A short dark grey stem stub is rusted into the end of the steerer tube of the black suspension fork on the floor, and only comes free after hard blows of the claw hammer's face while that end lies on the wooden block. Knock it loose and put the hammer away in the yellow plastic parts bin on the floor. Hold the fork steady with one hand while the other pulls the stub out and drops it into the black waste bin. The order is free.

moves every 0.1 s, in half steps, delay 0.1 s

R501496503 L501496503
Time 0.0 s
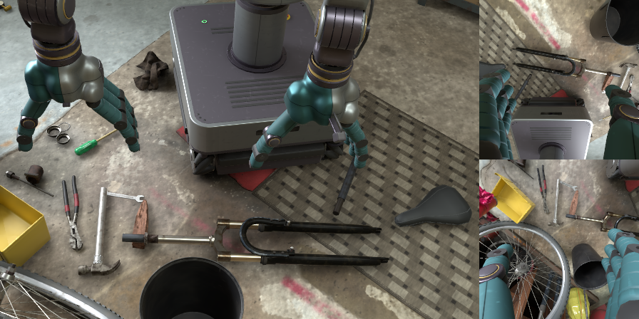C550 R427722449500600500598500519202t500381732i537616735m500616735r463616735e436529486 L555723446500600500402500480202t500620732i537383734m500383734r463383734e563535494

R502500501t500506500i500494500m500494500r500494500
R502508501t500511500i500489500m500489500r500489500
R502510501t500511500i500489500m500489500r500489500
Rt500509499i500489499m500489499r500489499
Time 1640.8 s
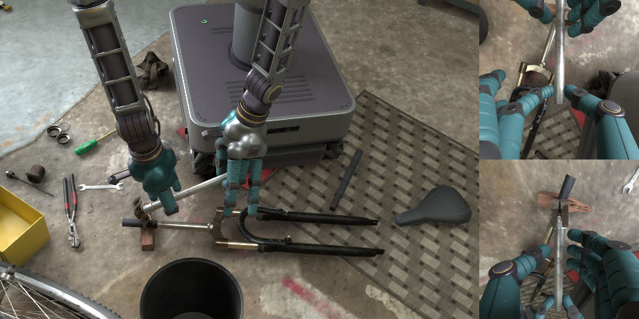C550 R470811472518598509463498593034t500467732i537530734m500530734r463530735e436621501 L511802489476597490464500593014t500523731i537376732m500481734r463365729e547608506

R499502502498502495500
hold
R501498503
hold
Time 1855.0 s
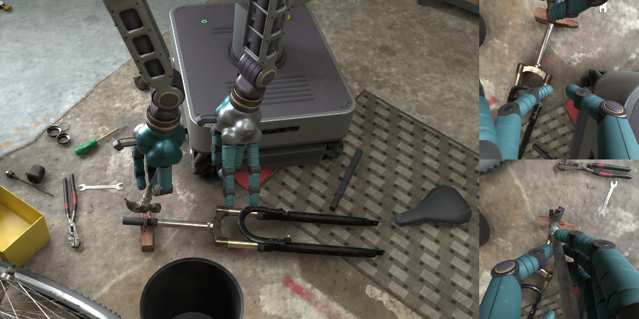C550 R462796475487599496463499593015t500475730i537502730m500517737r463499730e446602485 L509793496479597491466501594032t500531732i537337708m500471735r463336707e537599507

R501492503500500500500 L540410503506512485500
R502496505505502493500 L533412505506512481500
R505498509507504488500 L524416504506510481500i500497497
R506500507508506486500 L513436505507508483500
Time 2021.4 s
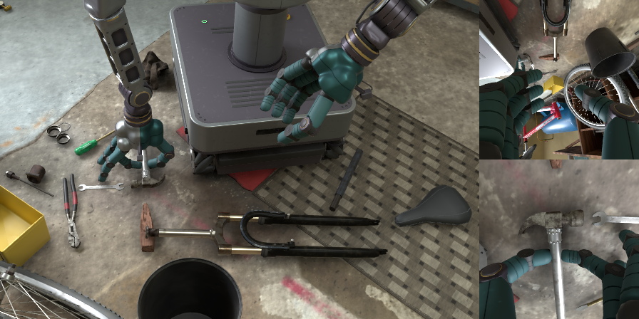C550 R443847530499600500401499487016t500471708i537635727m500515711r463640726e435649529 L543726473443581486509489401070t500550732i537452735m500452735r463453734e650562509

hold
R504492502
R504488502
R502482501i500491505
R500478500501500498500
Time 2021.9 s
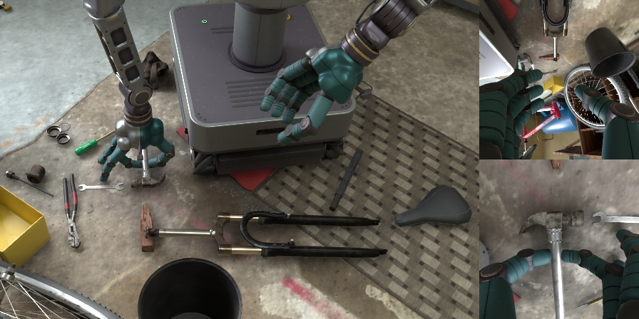C550 R443846530499600500401499488016t500471708i537630729m500515711r463639726e435649528 L543726473443581486509489401070t500550732i537452735m500452735r463453734e650562509

R500476500500502500500
R500474500498502504500
R498468499498502506500
R502466501500502506500
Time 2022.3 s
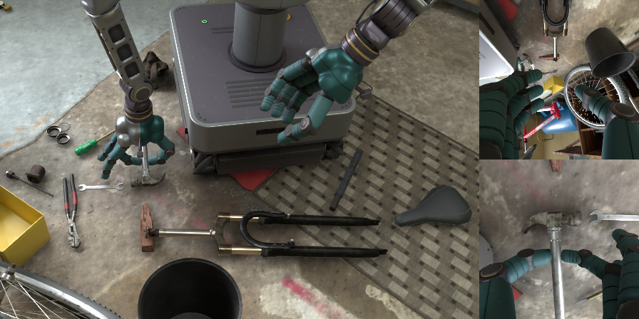C550 R443842530498600499401498488014t500471708i537624732m500514710r463639726e432646526 L543726473443581486509489401070t500550732i537452735m500452735r463453734e650562509

R502470501500502504500t500514493m500480489e511482468
R501472498500500504500e513486469
R500474500500500506500
R503478499500502506500
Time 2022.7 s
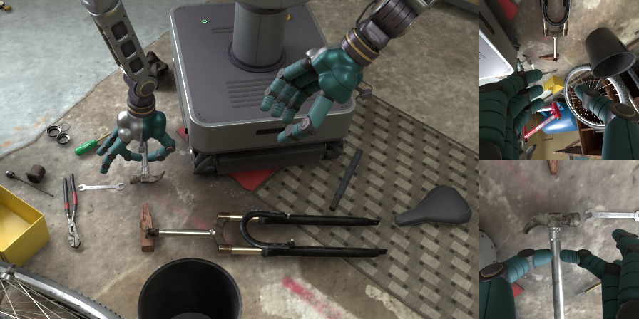C550 R443837530494600499401494489013t500472709i537624732m500513711r463639726e433641521 L543726473443581486509489401070t500550732i537452735m500452735r463453734e650562509

R502484501
R499488497
R500490500
hold
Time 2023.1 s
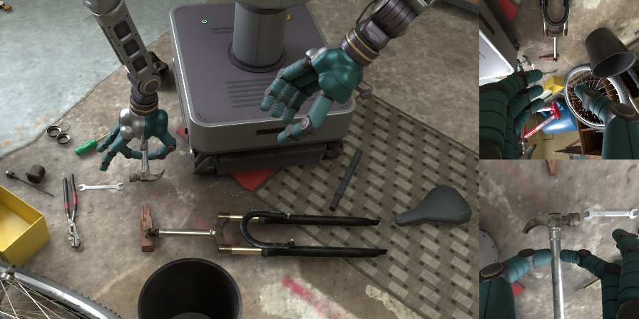C550 R443835530491600499401491490013t500472709i537624732m500513711r463639726e434640518 L543726473443581486509489401070t500550732i537452735m500452735r463453734e650562509

hold
hold
hold
R501490492
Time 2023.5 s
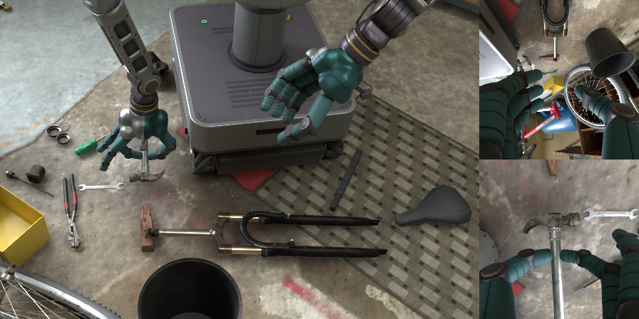C550 R444835530491600499401491490013t500472709i537624732m500513711r463639726e434640518 L543726473443581486509489401070t500550732i537452735m500452735r463453734e650562509

R502486484
R502482468
R505484457
R508488443
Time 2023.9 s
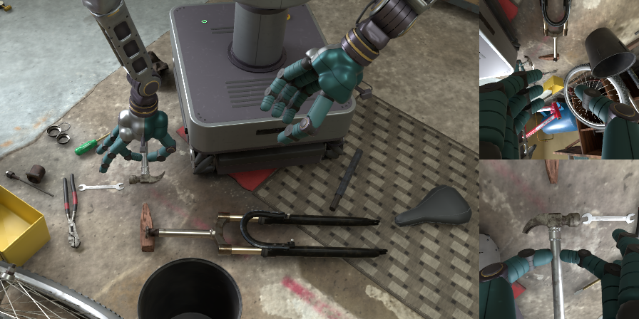C550 R444834526491600499401491490013t500472709i537624732m500513711r463639726e435638516 L543726473443581486509489401070t500550732i537452735m500452735r463453734e650562509

R509492437
R508492434
R508492438
R509492447
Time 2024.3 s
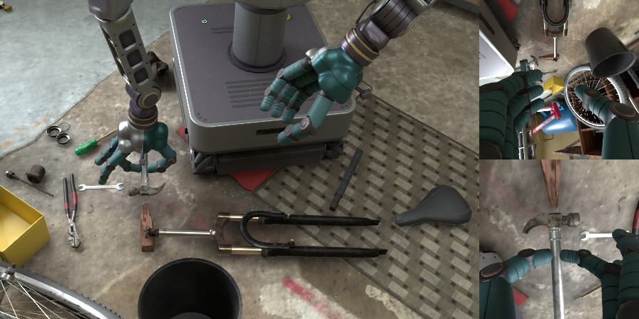C550 R446833513492600499401492491013t500472709i537624732m500513711r463639726e442636509 L543726473443581486509489401070t500550732i537452735m500452735r463453734e650562509

R505494461
R504492476
R502492486
R500496494
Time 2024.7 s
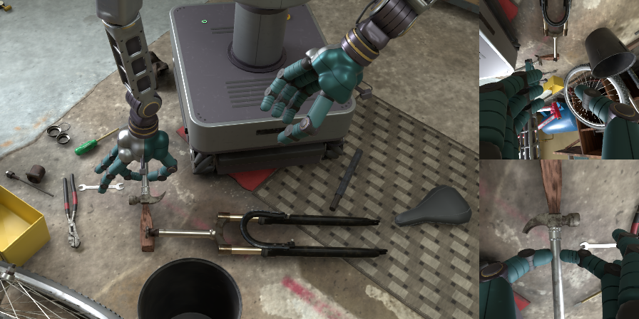C550 R447833506492600500401492490013t500472709i537624732m500513711r463639726e449635505 L543726473443581486509489401070t500550732i537452735m500452735r463453734e650562509

R499504497
R499510502
R500512500
R502512501
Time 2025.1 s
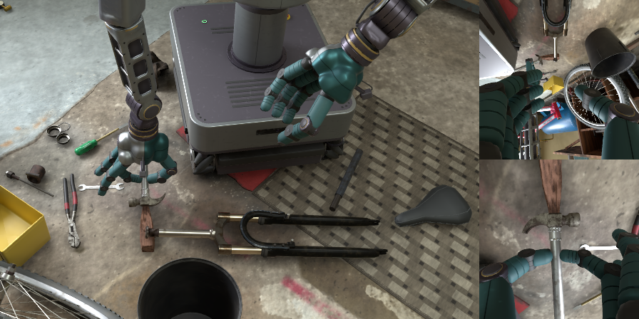C550 R447836505492600499401492490013t500472709i537624732m500513711r463639726e450637505 L543726473443581486509489401070t500550732i537452735m500452735r463453734e650562509

R501512498
R500512500
R500512500
R499508497
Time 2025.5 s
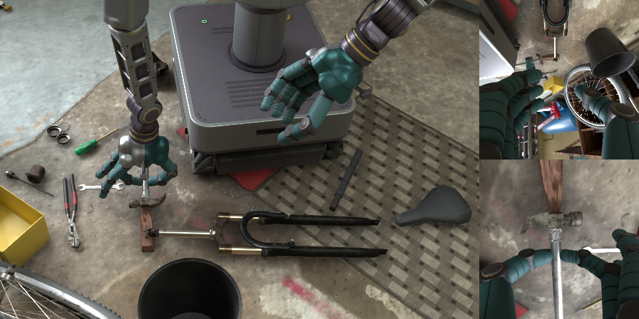C550 R447839506492600499401492490013t500472709i537624732m500513712r463639726e452641508 L543726473444581486509489401070t500550732i537452735m500452735r463453734e650562509

R499504497
hold
R502496501
hold
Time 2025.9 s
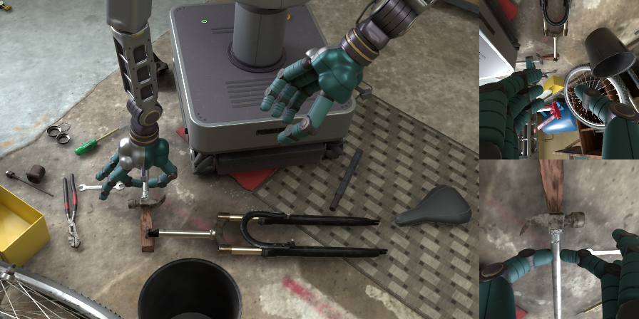C550 R447841505492600499401492490012t500473709i537624732m500513712r463639726e454643510 L543726473443581486509489401070t500550732i537452735m500452735r463453734e650562509

R500494500
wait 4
R498492499
hold
hold
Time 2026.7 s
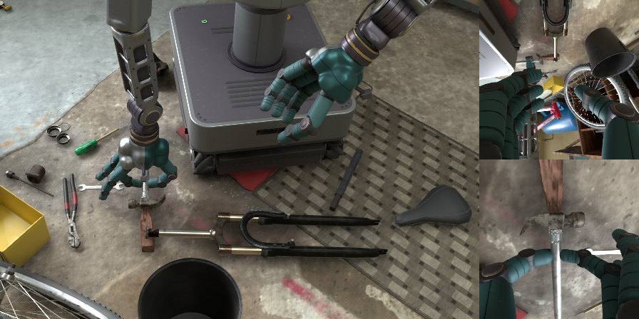C550 R447841505492600499401492490012t500473709i537624732m500513712r463639726e454643510 L543726473443581486509489401070t500550732i537452735m500452735r463453734e650562509

hold
R500496500
R501498498
R501500498
R501498498
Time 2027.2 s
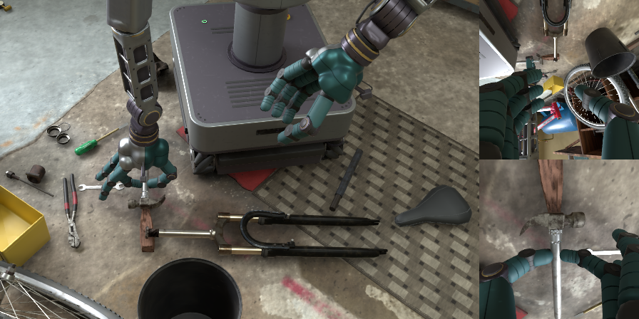C550 R447842505492600499401492490012t500473709i537624732m500513712r463639726e454644510 L543726473443581486509489401070t500550732i537452735m500452735r463453734e650562509

R500498500t500512493m500479486
R500498500
R500500500
hold
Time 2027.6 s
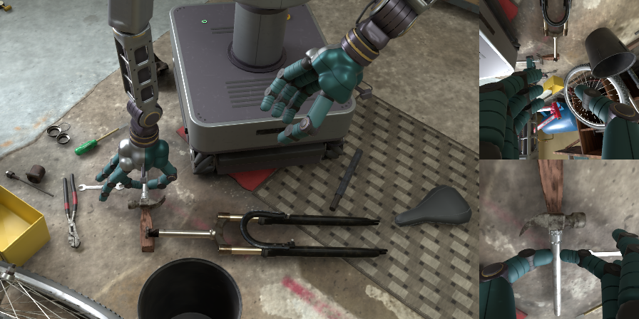C550 R447843505492600498401492490012t500473709i537624732m500513712r463639726e455645511 L543726473443581486509489401070t500550732i537452735m500452735r463453734e650562509

R502498501
hold
hold
hold
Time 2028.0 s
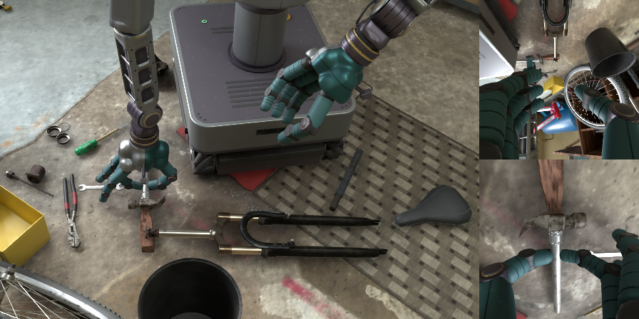C550 R447843505492600498401492490012t500473709i537624732m500513712r463639726e456645511 L543726473443581486509489401070t500550732i537452735m500452735r463453734e650562509

hold
R499496502
R499498502
hold
R500496500
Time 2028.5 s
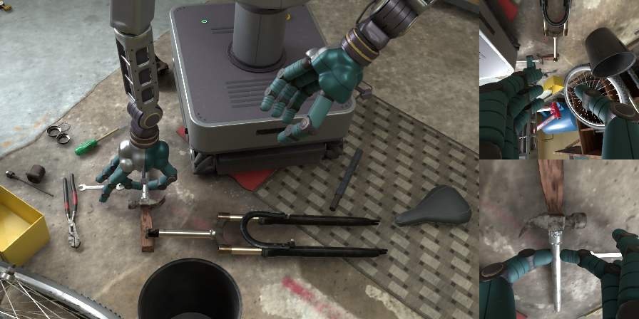C550 R447844505492600498401492490012t500473709i537624732m500513712r463639726e456646512 L543726473443581486509489401070t500550732i537452735m500452735r463453734e650562509

hold
hold
R500494500
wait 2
R500494500500500500500
R500496500t500507496m500487492r500502499
Rt500501500m500498499r500501500
Rt500499500m500501500
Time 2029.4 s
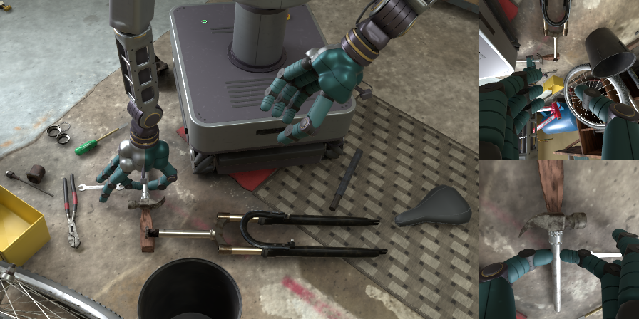C550 R447844505492600498401492490012t500473709i537624732m500513712r463639726e455646512 L543726473443581486509489401070t500550732i537452735m500452735r463453734e650562509

Rt500498500m500502500r500499501
Rt500497500m500502500
Rt500497500m500503500
Rt500493500i500513493m500510500r500510493
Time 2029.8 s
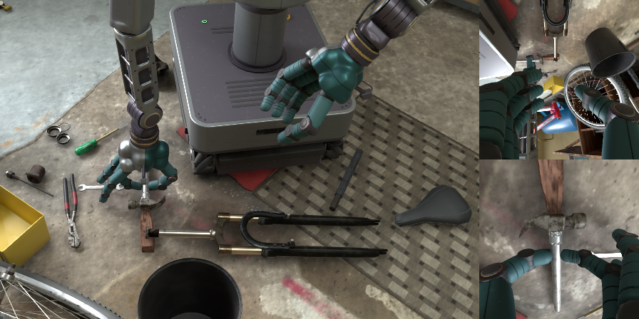C550 R447844505492600498401492490016t500471709i537624732m500515712r463637728e456646512 L543726473443581486509489401070t500550732i537452735m500452735r463453734e650562509

Rt500490499i500522488m500516499r500513491
Rt500494500i500522487r500513491
Rt500499499i500521486m500508499r500513490
Rt500503500i500518487r500510492
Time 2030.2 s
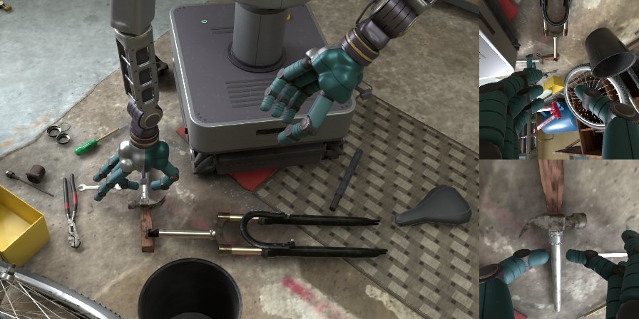C550 R447844505492600498401492490037t500463708i537643723m500528711r463649719e456646511 L543726473443581486509489401070t500550732i537452735m500452735r463453734e650562509

Rt500504500i500514489
Ri500510492r500506494
Rr500507494
Rr500506494
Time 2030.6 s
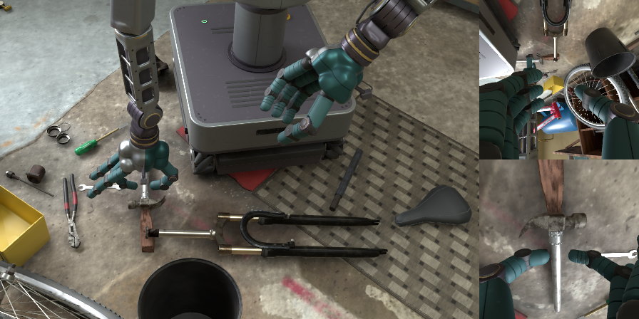C550 R447844505492600498401492490037t500466708i537661709m500531711r463658712e456646511 L543726473443581486509489401070t500550732i537452735m500452735r463453734e650562509

Rr500506494
Rr500506494
R502492501
R502486501502500501500r500507494
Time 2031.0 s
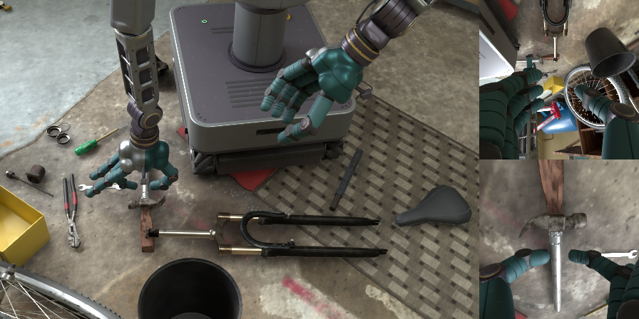C550 R447844505492600498401492490036t500466708i537664707m500531711r463657713e456646511 L543726473443581486509489401070t500550732i537452735m500452735r463453734e650562509

R499478502
R499470502r500506494
R500458500r500502498
R496448498r500501499
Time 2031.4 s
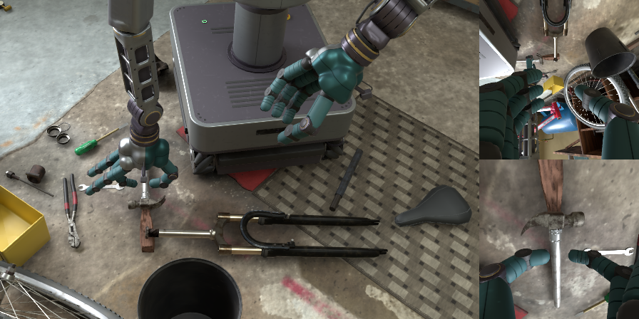C550 R447840505491600499401491490036t500466708i537664707m500531711r463663708e454642509 L543726473443581486509489401070t500550732i537452735m500452735r463453734e650562509

R492442499r500504496
R489440500501500498500r500504496
R489444500
R491452501r500504496
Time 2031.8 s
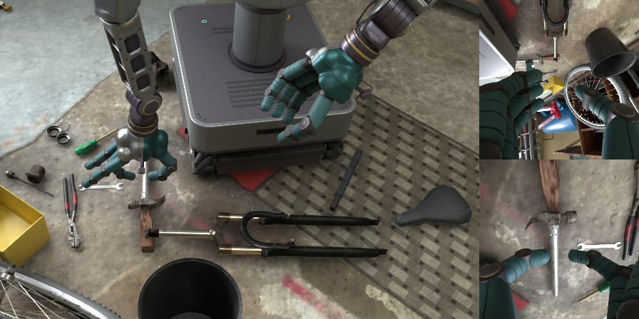C550 R446829505491600498401491490036t500466708i537664707m500531711r463661709e446632503 L543726473443581486509489401070t500550732i537452735m500452735r463453734e650562509

R494466500r500505495
R496476500
hold
hold
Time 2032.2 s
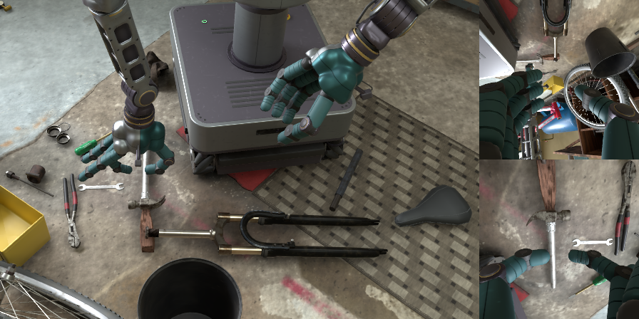C550 R444822505491600499401491490036t500466708i537664707m500531711r463661710e441625500 L543726473443581486509489401070t500550732i537452735m500452735r463453734e650562509

hold
R500496500
hold
Rt500496504i500497502m500504504r500502498
Rt500480516i500486511m500524518r500491507
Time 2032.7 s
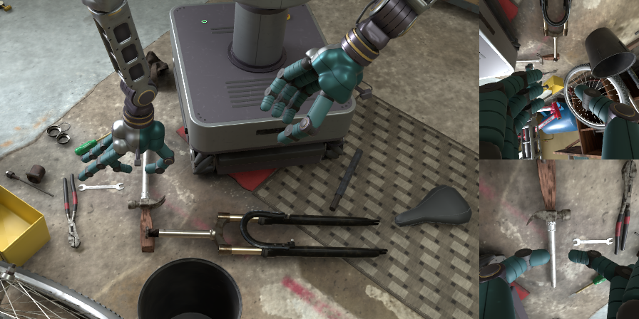C550 R444822505492600499401492490036t500466708i537664707m500531711r463661710e441625500 L543726473443581486509489401070t500550732i537452735m500452735r463453734e650562509

Rt500447527i500472520m500555526r500479515
Rt500425520i500465522m500574519r500470518
Rt500435508i500469517m500554507r500469514
Rt500461498i500478510m500527499
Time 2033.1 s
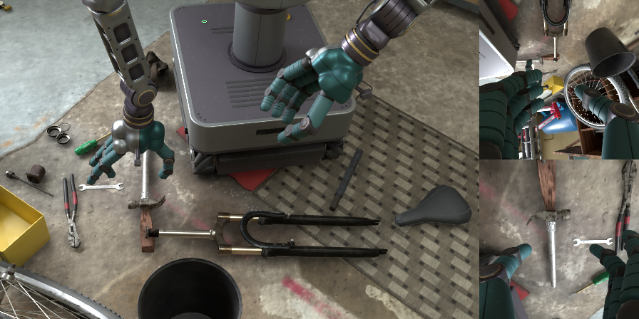C550 R444822505492600499401492490158t500409736i537633728m500595738r463633730e442625500 L543726473443581486509489401070t500550732i537452735m500452735r463453734e650562509

Rt500483496m500514497
Rt500493498
Rt500495499
Rt500497499i500499500
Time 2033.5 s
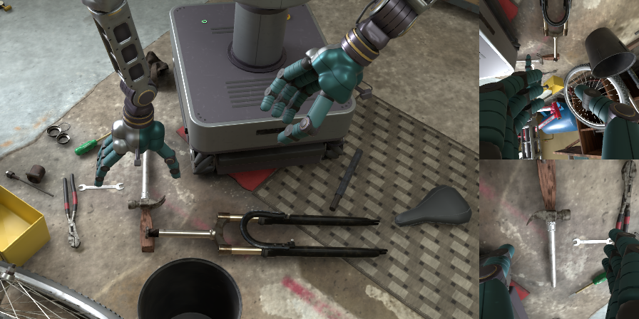C550 R444822505492600499401492490202t500382732i537618734m500616735r463617734e441625500 L543726473443581486509489401070t500550732i537452735m500452735r463453734e650562509

Rt500503500i500497500m500498500r500498500
Rt500510500i500492500m500492500r500492500
Rt500512500i500488500m500488500r500487500
R502500501t500511500i500489500m500489500r500488500
R502502501498500499500t500508500i500489500m500489500r500488500
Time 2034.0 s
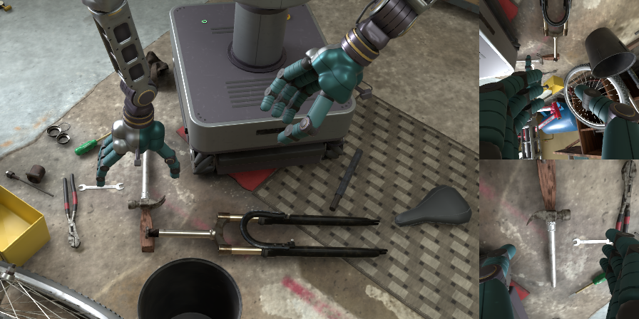C550 R444822505492600499401492490191t500389732i537609735m500608735r463608735e442625500 L543726473443581486509489401070t500550732i537452735m500452735r463453734e650562509

R502504501t500506500i500489500m500489500r500488500
R501502503499500497500t500506500i500489500m500489500r500488500
R504504502499500497500t500506500i500489500m500489500r500488500
R503506503t500507500i500489500m500489500r500488500
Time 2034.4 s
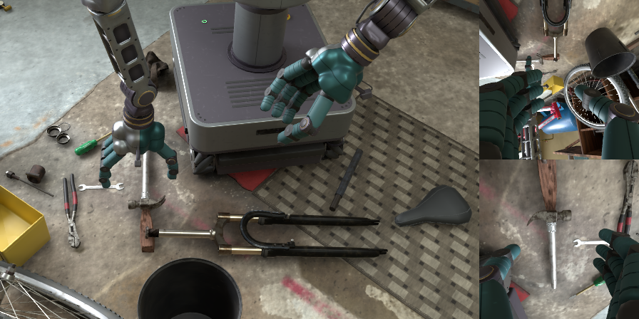C550 R445823505492600499401492490169t500398732i537595735m500594735r463593735e441626501 L543726473443581486509489401070t500550732i537452735m500452735r463453734e650562509

R504508502496500498500t500508499i500489500m500489500r500488500
R502508501496500498500t500509499i500489500m500489500r500488500
R502508501497500497500t500509499i500489500m500488500r500488500
R504508502t500510500i500489500m500488500r500488500
